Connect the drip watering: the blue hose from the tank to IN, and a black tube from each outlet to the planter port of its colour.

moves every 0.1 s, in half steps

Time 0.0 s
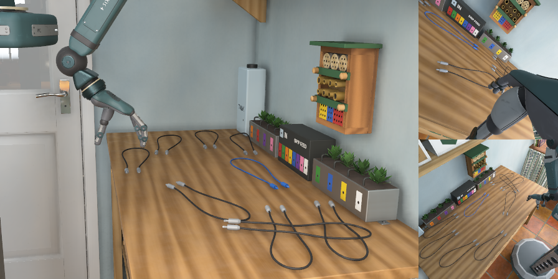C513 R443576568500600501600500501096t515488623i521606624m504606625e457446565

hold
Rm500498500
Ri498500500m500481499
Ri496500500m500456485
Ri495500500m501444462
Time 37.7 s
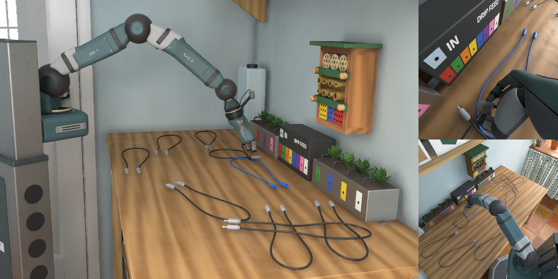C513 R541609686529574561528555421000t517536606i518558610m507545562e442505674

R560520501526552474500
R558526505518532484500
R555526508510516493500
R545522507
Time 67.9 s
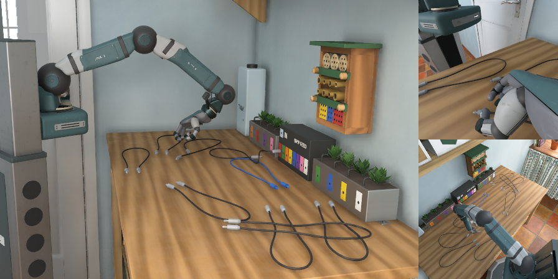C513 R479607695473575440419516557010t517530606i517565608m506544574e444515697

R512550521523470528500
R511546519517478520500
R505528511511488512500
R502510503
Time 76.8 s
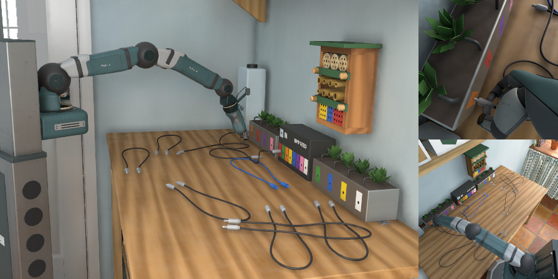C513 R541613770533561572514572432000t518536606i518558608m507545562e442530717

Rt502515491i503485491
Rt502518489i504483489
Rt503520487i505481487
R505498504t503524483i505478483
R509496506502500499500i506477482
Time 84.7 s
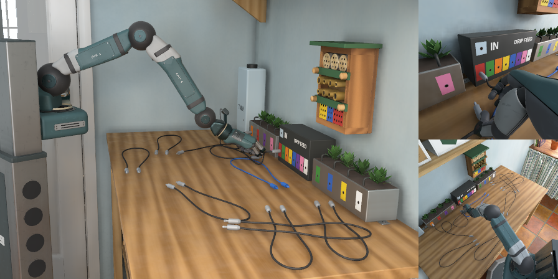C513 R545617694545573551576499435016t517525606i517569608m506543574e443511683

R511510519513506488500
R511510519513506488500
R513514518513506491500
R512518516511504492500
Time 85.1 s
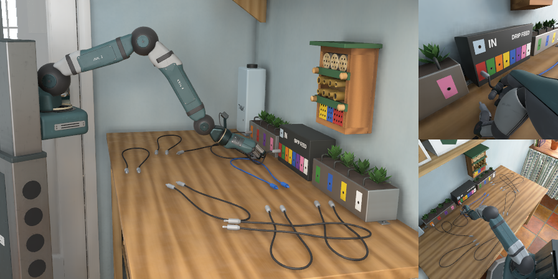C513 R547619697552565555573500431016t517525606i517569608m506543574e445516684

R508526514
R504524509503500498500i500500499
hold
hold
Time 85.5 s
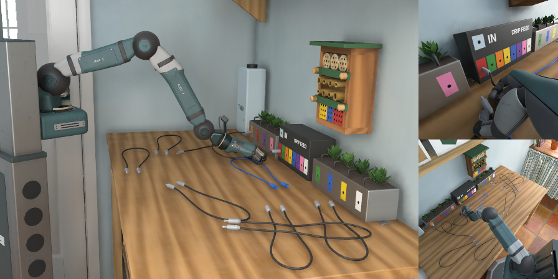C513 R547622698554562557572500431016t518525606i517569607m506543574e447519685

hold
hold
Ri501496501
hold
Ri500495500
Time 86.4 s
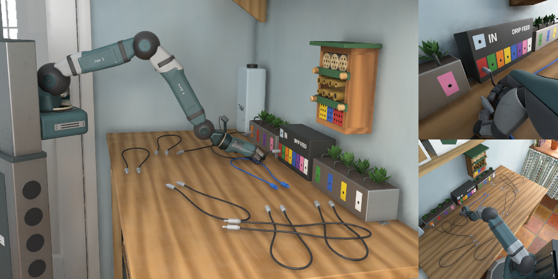C513 R547622698554562557572501431012t518526606i518562608m506543574e447519685

Ri500499499
Rt499504500i500496498m500500499
Rt499507498i501493496m500500497
Rt500510497i502491495
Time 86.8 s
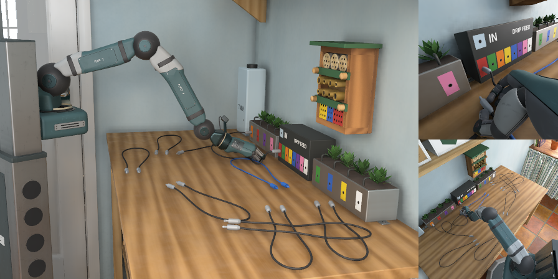C513 R547622699554562557572501431009t519528606i518559607m506543573e447519685

Rt499509497i501492496m500500497
R503502508t499508498i501493497m500500497
R507488520500496500500m501500497
R511486536499494498500t499507498i501493498m500500497
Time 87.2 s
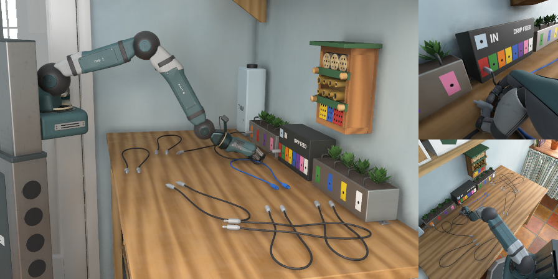C513 R547622699553562557573501431003t518532605i519556606m506543570e447519686

R513500549499492498500t500507497i501492497m500500497
R512512551499492496500i502491496m500500497
R508514531500496490500t501507496i502490495m500500497
R502508513501498487500t500505498i501492497m500500497
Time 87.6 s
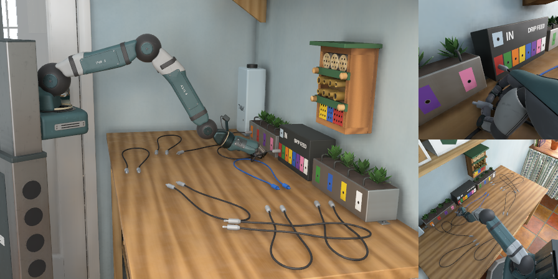C513 R550622708552561559576498435001t518534606i519557608m506543566e447522689

Rt500506497i501491496m500501498
R498508501500500497500t500507497i502490495
Rt500508496i502489494m500501499
Rm500501499
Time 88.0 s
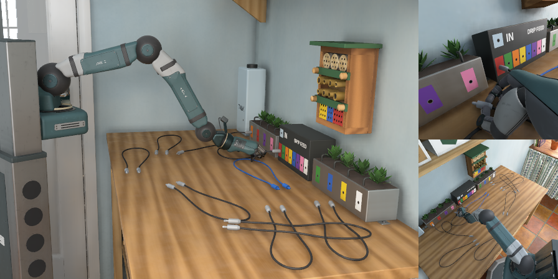C513 R550622708555558560576495435001t519534606i519557609m506544563e448523689

Rt500514493i503484490m500501500
Rt502522486i506477483m500500501
Rt503526482i507474478m500500501
Ri507473478
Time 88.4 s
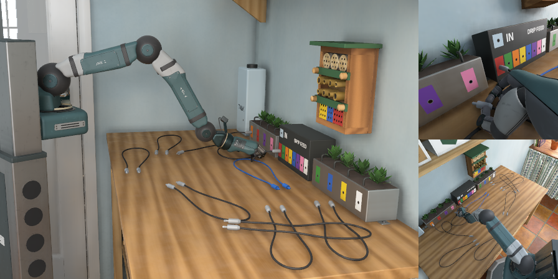C513 R550622708555558560576495435002t519534606i518556609m506545564e448523689

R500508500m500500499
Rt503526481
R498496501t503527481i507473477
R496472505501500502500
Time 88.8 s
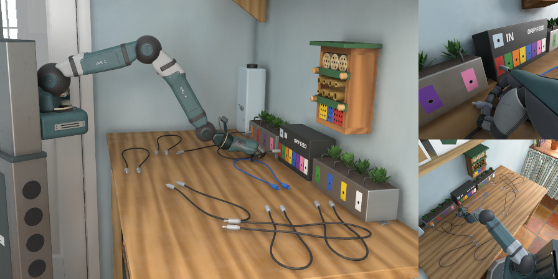C513 R550621709555558560576495435001t518534607i518556610m506545563e448523690

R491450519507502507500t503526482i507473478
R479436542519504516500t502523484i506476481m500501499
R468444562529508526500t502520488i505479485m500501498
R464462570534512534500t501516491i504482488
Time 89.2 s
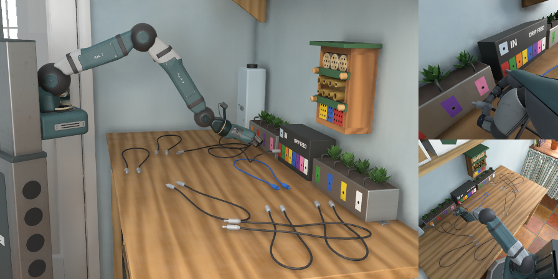C513 R546610717551556565574511433001t518534607i518556610m506545562e442511693

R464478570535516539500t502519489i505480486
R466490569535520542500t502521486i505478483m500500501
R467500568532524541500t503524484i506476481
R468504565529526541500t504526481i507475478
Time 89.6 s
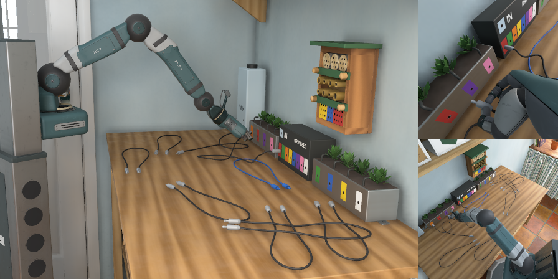C513 R539607729545553572558543431002t517534607i518555610m506546561e438505699

R469504564525526541500t504528479i507473476
R474506563521528539500
R490512559516526536500
R515520548510520527500
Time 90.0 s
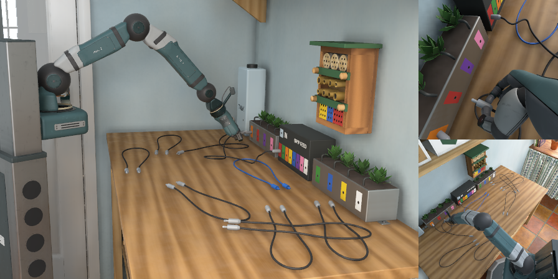C513 R534609742545553572529568433001t517534607i518555610m506546562e436505705

R533524535504514516500
R540526521503506508500t504526481i506475479
R533518511501502502500t503523484i505478482
R518508504t503520487i505481486
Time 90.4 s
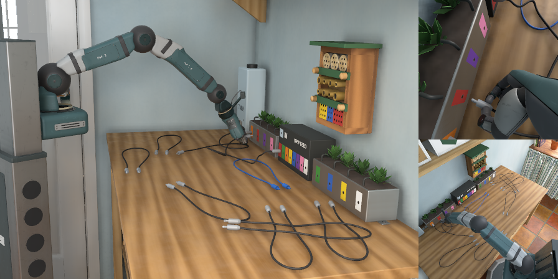C513 R541614749545555570515573433001t517534608i519555610m506546562e441515708

Rt502516490i503484489m500500499
Rt502515491i503485490
R500500500m500499500
hold
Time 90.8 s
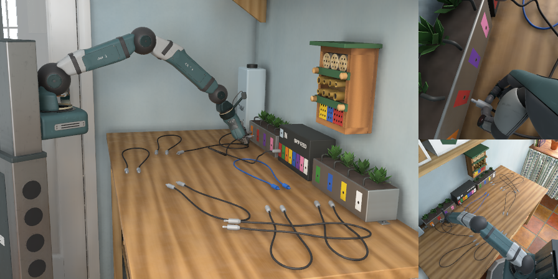C513 R541614749545555570515573433001t517534608i519554610m506546561e441516708

R504498499496496505500
R514494499485488520500
R520494500481482531500
R517496500488488521500t502517490i503484489m500500501
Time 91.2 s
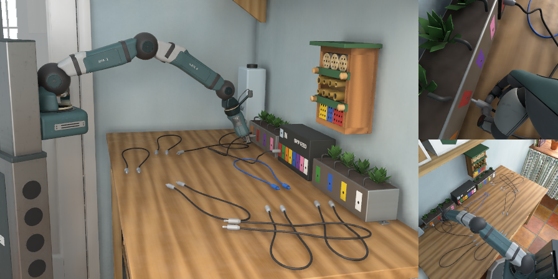C513 R543614749533565568512569428001t517534608i519555610m506545562e444523708

R511498502t503519488i504482487
R510498503t503520487i504481486
R510500503500500500500t502516490i503485489m500501500
R511498502t502516491i503485490
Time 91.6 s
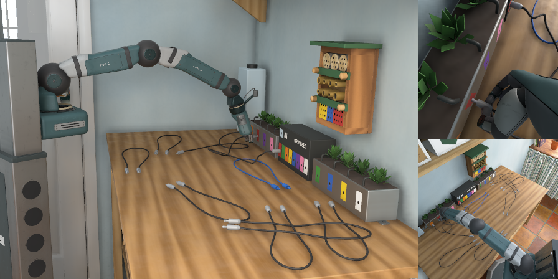C513 R545613749530568568511568427001t517534607i519555610m506545563e445528708

R509496499
R507494500t503518489i504483488
Rt504521487i504480485
Rt505523485i505478483
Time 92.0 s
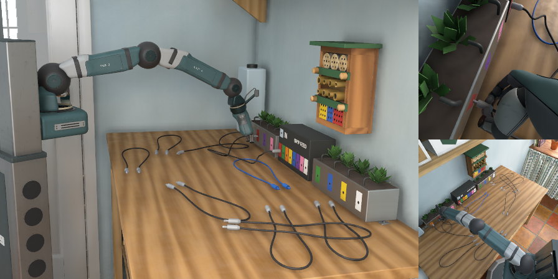C513 R546613749529568567511568427001t516534607i518555610m506546562e445529708

Rt505525482i506476480
R507496503502502496500t506529478i507473476
R512494506504506492500
R516492508507508490500
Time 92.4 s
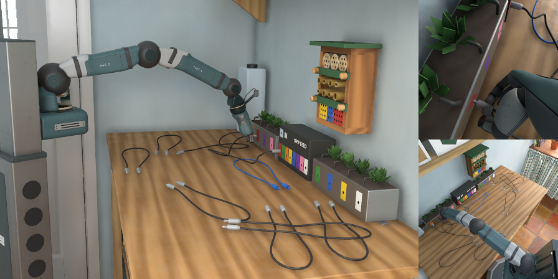C513 R546613749532566568511569428001t516534607i518555610m506546562e445528708

R521490509t506528479
R523488511502502496500
R523490511
R523492511
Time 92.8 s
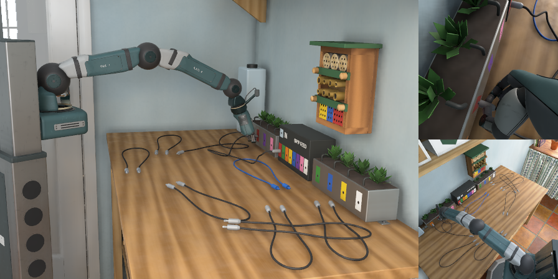C513 R549613750535564568510570429000t516536606i518557611m506546562e446530709

Rt506526481i508471475
hold
hold
R508492504
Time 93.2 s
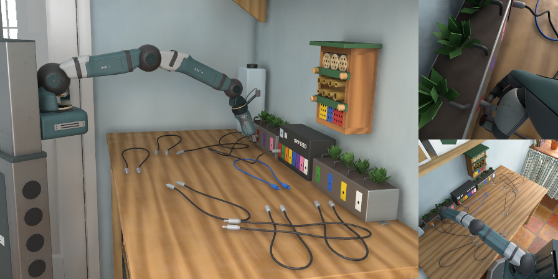C513 R549613750535564568510570429000t515537606i518557611m506546562e446532709

R504496502
R500498500
R497500500
R497500500
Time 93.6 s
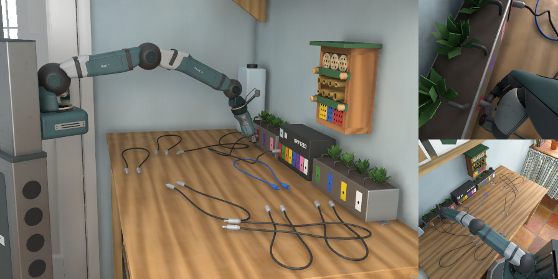C513 R549613750536564568511570429000t516536607i518557611m506546562e445530709

hold
Rt505525481i507472476
Rt504521485i506475480m500500499
Rt502515490i504481487
Rt500506497i501493496
Rt500499500i500501500m500500501
Rt500497500i500503500m500500501
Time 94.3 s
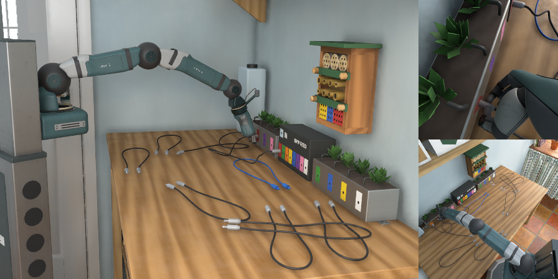C513 R549613750536564568511570429002t517535607i518558611m506546562e445529709

R498498501t500495500i499505500
Rt499483499i498517497m500499505
Rt498479503i497526497m500499506
Rt499485501i498520498
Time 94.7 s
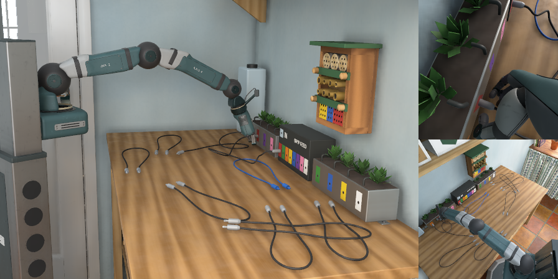C513 R549613750535564568511570429028t515518608i516578609m506544567e445529709

Ri499508500m500500506
Ri500499501m500500505
Ri500497501m500499505
hold
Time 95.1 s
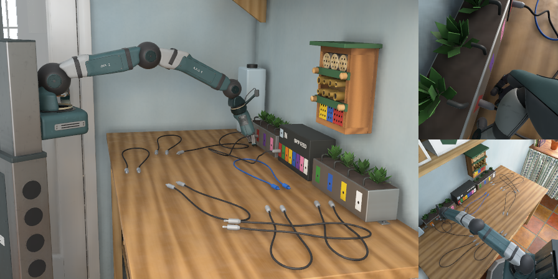C513 R549613750536564568511570429032t516515608i515580609m506544573e445529709

hold
Rm500500501
hold
R499498498
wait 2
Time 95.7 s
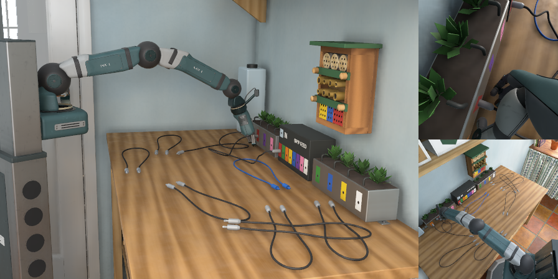C513 R549613750536564568511570429032t516515608i515580609m506544574e445529709

R500498497
R492488486500502500500
R481474477
R465464476500502500500
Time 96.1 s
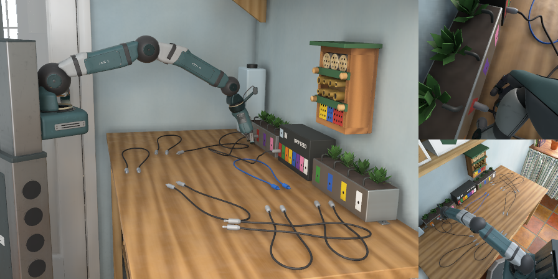C513 R547610748536564568510570429032t516515608i515580609m506544574e444523707

R452464481
R442464485
R441464486
R447468489
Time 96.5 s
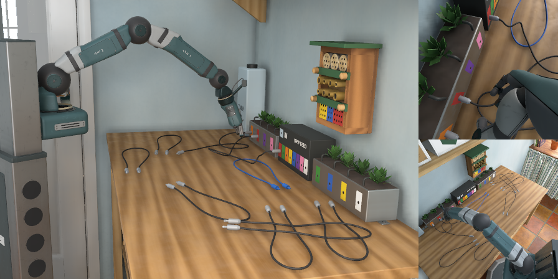C513 R535602744537563568510570429032t516515608i515580609m506544574e437507705

R459476490
R477486495
hold
hold
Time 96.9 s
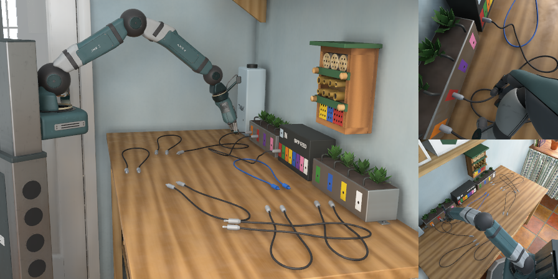C513 R530599743536563568510570429032t516515608i515580609m506544574e433501704

hold
hold
R493500476495488496500t501504499i501494499
R481500450489478491500t502512499i502488499
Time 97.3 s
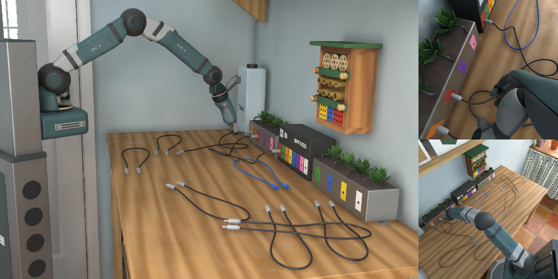C513 R529600739534565568515568428029t516516607i516577609m506544574e433500703

R471500422483468487500
R465500407480464485500i501494499
R462500399477460485500t500500499i500497499
R460500396474460484500
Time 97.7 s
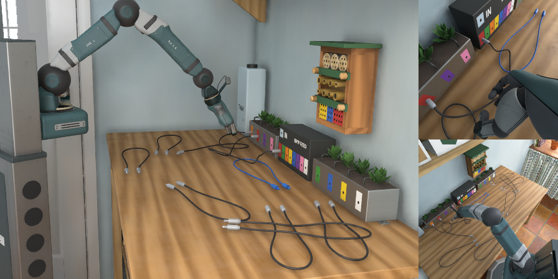C513 R521600721523572566541554427016t517525607i517568608m506544574e429492695

R460500393472460485500i500499500
R461502395471460487500t500501500
R463502396469462488500t500504499i501495498m500500499
R461500395466464487500t500503500i500499500m499500500
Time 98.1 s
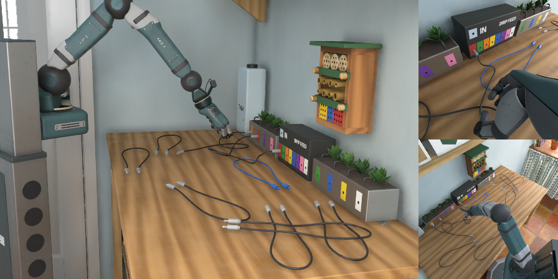C513 R513600699514583554566533432014t517526606i518565607m506544574e424486686

R461498395466464487500t500505498i500495498m500500499
R460500396464466491500t500500501i499502501m500500501
R460502396463466492500
R461500395461466494500m500500501
